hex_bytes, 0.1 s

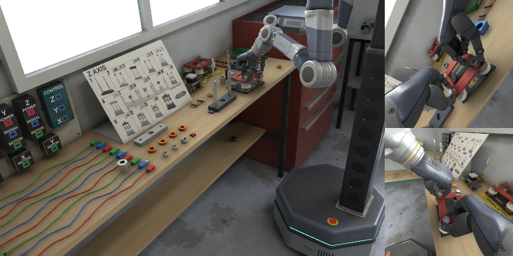R 260 617 1524, 13 85 -51, -97 0 -24, 6, tips 15 31 125, 16 60 126, 7 44 74, -10 40 66, -22 39 60. L 191 618 1446, -20 97 -14, 57 0 -82, 8, tips 15 -29 124, 15 -61 125, 6 -43 74, -10 -41 66, -21 -39 59. Base. Camera 698, -4 51 86, 100 8 0

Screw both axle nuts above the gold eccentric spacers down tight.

7FA7FF7FB7A77F788DFFF7F88397E58057D27E78008007E78007FF7DC8057FF7E57FC806802823800889EF18007EB8018007EE802800800800800800800800800800800800800
